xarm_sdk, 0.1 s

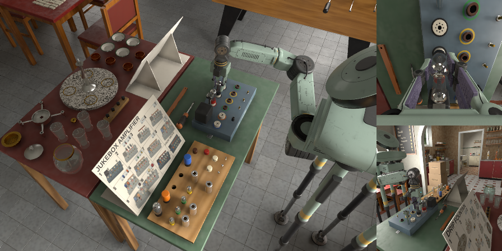R 683 -239 110, 1 -1 -100, -100 0 -1, 31. Base. Camera 303 780 1189, 29 -53 -79, -89 -46 -2
arm.set_servo_cartesian([683.2, -238.9, 110.2, -179.4, -0.3, -90.0])
arm.set_gripper_position(219)
base.move(0.0, 0.0, 0.0)

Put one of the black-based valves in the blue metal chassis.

arm.set_servo_cartesian([683.6, -239.4, 94.4, -179.8, -0.1, -90.0])
arm.set_gripper_position(136)
base.move(0.1, 0.0, 0.0)
